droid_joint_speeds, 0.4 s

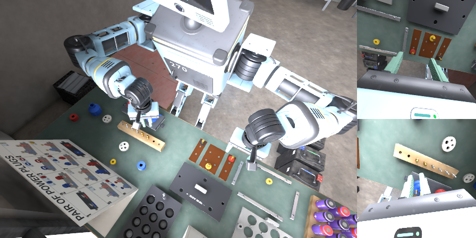R joints 121 18 -91 106 96 -89 51, 426 -19 122, -1 0 -100, 60 -80 -1, 16. L joints 125 78 -84 126 -79 100 -130, 378 360 174, -1 -1 -100, 1 -100 1, 68. Torso joints 418. Base. Camera 686 270 754, -47 -25 -85, -51 86 3

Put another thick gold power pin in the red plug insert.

[-0.09, -0.10, -0.09, -0.27, -0.10, 0.09, -0.15, 0.85, 0.00, 0.00, 0.00, 0.00, 0.00, 0.00, 0.00, 0.38, -0.001, 0.000, 0.000, 0.000]
